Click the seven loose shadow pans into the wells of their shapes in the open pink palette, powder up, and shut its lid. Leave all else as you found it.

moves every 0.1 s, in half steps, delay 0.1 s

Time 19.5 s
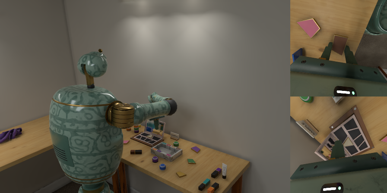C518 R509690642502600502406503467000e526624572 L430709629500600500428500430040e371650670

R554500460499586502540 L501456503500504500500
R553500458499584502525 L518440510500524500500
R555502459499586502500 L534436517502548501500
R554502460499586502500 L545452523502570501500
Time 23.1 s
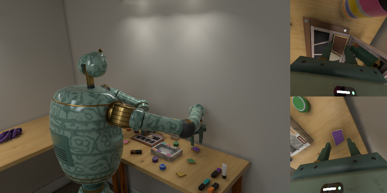C518 R567698599500600500589500546052e541638532 L486707660501600507567494574040e420624668

L498504493
L499502496496500499500
L498502499494500498500
L497502501495500496500
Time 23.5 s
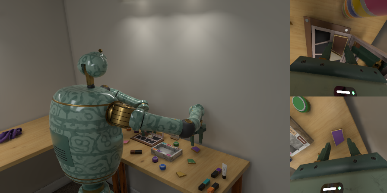C518 R567698599500600500589500546052e541638532 L486707659501600505567495574040e420625668

hold
hold
L498502499500500500500
hold
L500498500
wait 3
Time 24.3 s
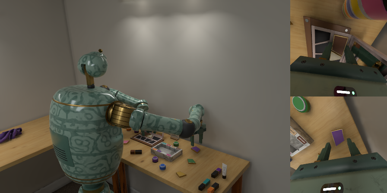C518 R567698599500600500589500546052e541639532 L486707660503600503567496574040e418625668

L498500499500500500510
L498500499500500500504
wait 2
R500500500
R500514500 L500492500
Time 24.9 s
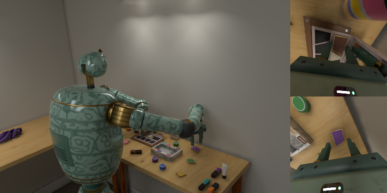C518 R567698599500600500589500546052e541638532 L486707660503600503567496574044e418625668

R498532499498500499500 L498486499
R496544499 L498486499499500502500
R498542499 L499492497497500503460
R500528500 L499498496497500501460
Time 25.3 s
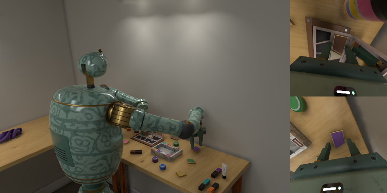C518 R567704599500600499589500546052e540641533 L486705660502600503567496574044e418624669

R500514500500500500460 L499500497497500501460
R498502499500498500460 L498504499500500500489
R498500499500498500490 L498510499
R500500500501500498490 L498520499
